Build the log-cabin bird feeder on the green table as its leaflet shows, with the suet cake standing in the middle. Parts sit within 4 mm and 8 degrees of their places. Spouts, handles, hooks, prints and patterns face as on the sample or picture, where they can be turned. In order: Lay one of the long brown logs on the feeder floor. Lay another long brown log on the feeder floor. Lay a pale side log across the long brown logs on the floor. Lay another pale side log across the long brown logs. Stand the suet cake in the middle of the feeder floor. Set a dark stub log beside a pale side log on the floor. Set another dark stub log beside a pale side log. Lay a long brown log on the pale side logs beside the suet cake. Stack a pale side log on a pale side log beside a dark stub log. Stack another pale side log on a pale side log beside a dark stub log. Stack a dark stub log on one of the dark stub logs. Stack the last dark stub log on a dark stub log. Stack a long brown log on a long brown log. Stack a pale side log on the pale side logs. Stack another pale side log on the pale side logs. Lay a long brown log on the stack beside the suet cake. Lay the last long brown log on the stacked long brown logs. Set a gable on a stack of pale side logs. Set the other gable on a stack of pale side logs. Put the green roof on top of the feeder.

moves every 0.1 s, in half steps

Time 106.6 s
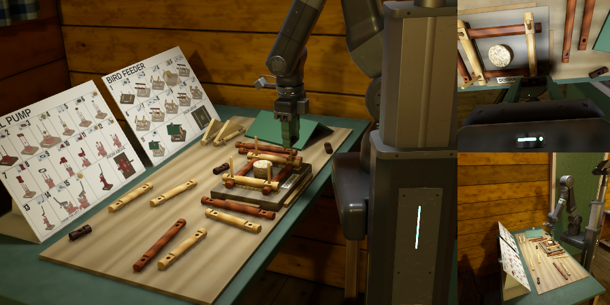C523 R535641593500600500546500589049e555495567

R500542500
R502546499
R503538500
R501526502
R502516499
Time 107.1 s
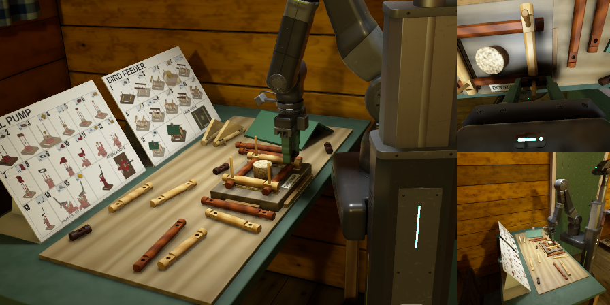C523 R535651593500600500546500589049e541502573

R502508499
hold
hold
R501502502500500500516
hold
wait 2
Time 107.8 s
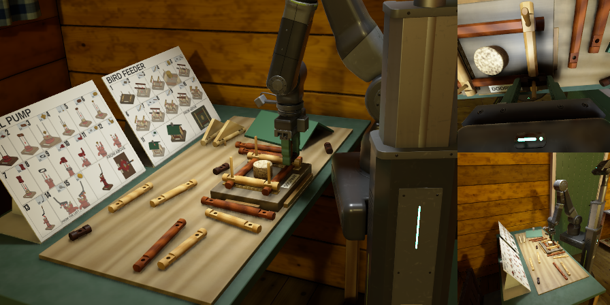C523 R535651593500600500546500589063e540502573

hold
hold
R502496499
R502482499
R496468501
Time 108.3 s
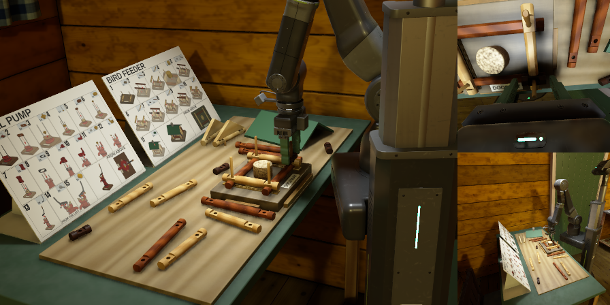C523 R535649593500600500546500589065e541501572

R470452511498504501500
R441442519498510501500
R420446525500512500500
R408456529500514500500
R402470532500516500500
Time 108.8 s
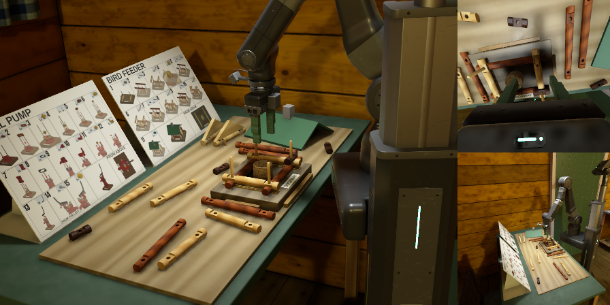C523 R515636599500600500555500584065e550497568

R401484533500516500500
R400504531500516500500
R406524529500516500500
R425548524501514502500
R448564518501512502500
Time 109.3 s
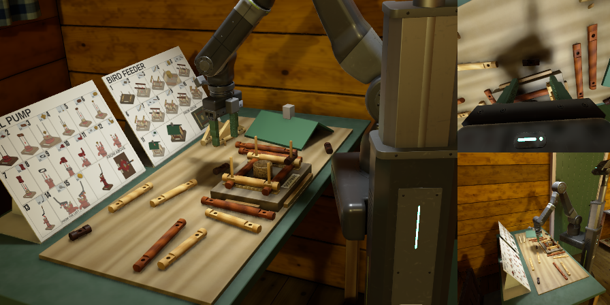C523 R490642607501600500566499575065e533506573

R472560510500508503500
R488546504500504503500
R498530501
R502518499500500500500
R502508499
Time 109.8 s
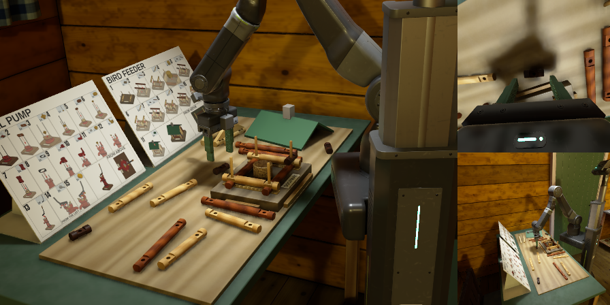C523 R487652608500600500569500573065e524514577

hold
hold
hold
R503508500
R503520500500498500500
R503532500500496500500
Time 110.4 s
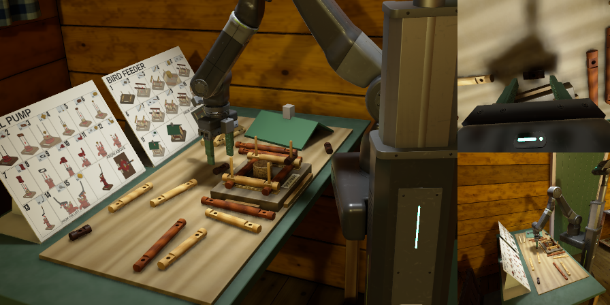C523 R487656608500600500568500574065e522516578

R501536502500494500500
R503532500
R502522499
R502514499
R500506500
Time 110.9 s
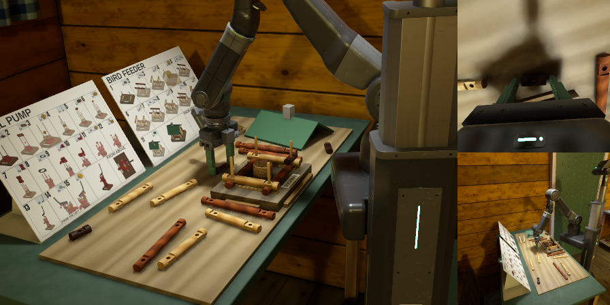C523 R487663608500600500566500575065e517521580

hold
hold
R502500499501500502480
hold
hold
hold
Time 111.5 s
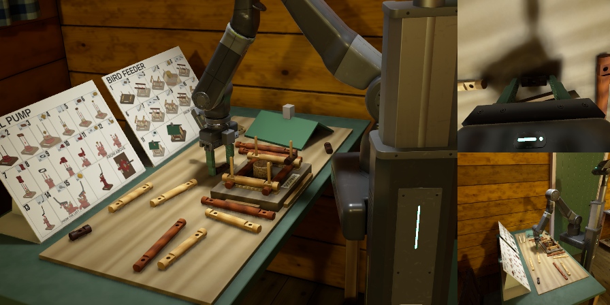C523 R487663608500600500566500575054e517521579

hold
hold
R503496500
R503486500500500500495
R505472496
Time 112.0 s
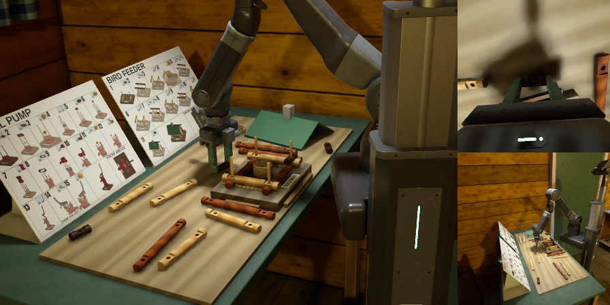C523 R488661608500600500566500575049e518520579

R515454478500498500500
R528440458500494500500
R538436442500492500500
R545442431499488498500
R548448426499488498500
